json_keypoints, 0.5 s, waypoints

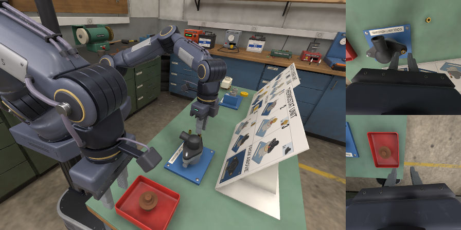R 478 -336 171, 0 0 -100, 0 -100 0, 36. L 583 23 121, 0 0 -100, 35 94 0, 22. Camera 642 -484 493, -28 80 -54, 93 36 6
{"right": {"points": [477.6, -335.8, 291.1, 477.6, -307.9, 171.1, 477.6, -363.8, 171.1]}, "left": {"points": [582.7, 23.1, 241.4, 590.4, 43.0, 121.4, 575.7, 3.2, 121.4]}}

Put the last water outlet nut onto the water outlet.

{"right": {"points": [477.7, -335.6, 291.1, 477.8, -307.7, 171.1, 477.8, -363.7, 171.1]}, "left": {"points": [566.8, 50.7, 257.6, 556.8, 74.1, 137.6, 577.0, 27.8, 137.6]}}
